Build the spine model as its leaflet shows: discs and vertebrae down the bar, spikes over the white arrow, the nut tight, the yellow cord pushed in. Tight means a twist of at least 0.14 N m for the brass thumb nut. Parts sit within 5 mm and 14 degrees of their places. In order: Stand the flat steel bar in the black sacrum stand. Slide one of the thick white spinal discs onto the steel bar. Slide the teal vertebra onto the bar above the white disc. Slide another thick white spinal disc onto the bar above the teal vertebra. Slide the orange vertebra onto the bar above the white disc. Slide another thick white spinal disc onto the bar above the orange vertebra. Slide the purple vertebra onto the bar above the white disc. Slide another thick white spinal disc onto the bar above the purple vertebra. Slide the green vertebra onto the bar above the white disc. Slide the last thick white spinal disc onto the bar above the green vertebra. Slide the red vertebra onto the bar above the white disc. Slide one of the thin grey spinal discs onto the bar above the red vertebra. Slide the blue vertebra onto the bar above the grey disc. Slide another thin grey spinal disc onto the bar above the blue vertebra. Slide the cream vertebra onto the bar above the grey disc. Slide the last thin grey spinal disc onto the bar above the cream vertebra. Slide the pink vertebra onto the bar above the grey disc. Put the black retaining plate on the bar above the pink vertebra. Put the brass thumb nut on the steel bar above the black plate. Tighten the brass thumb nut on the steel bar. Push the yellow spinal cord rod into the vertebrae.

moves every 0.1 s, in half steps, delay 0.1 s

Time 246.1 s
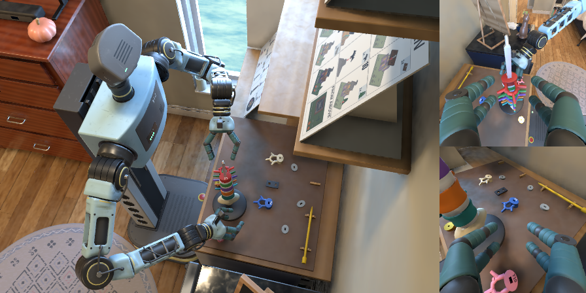C560 R489850370567561542554498416045t519469631i519531631m481531631r481469631e387791320 L478793416494564423400501508056t519537631i519464631m481464631r481536631e469803519

R631512480503558489500 L560566555519474501500
R622508501504562484500 L562602533510462499500
R616510515505562480500 L562616517502456499500
R613516520506556474500 L559624505499452498500
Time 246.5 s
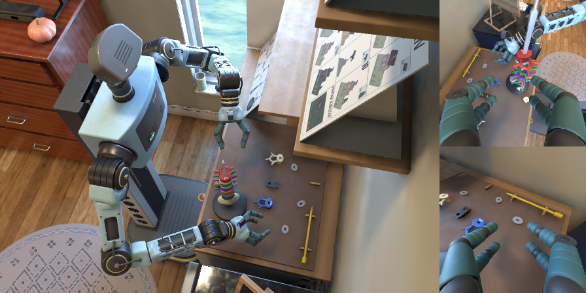C560 R513852367581555519524498403046t519469631i519531631m481531631r481469631e395815343 L489805425505571430400499492057t519537631i519464631m481464631r481536631e462803527

R598518520505544472500 L561624495499448498500
R577518517502532475500 L564622485502444499500
R547512515500520484500 L563604471504444501500
R523506509 L561576455509444502500
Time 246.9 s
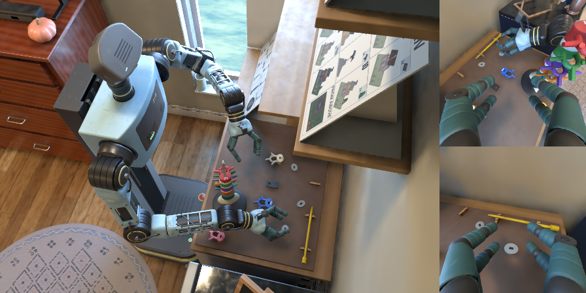C560 R530855369591542499499499400046t519469631i519531631m481531631r481469631e404823367 L501827424526572435408499462057t519537631i519464631m481464631r481536631e454811523

L548544448511452503500
R498500499499502498500 L534516454509462504500
R498498499 L519502468507474502500
L508496483
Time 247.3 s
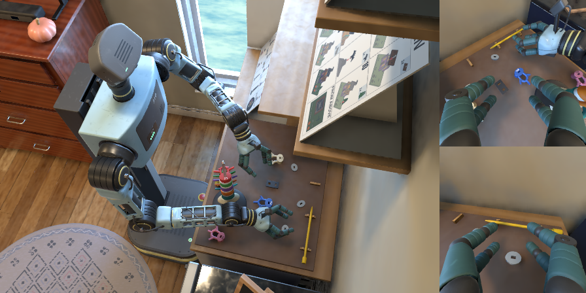C560 R532856370592540496496499400046t519469631i519531631m481531631r481469631e405824370 L510835416539576448421499439057t519537631i519464631m481464631r481536631e455816509

hold
hold
hold
hold
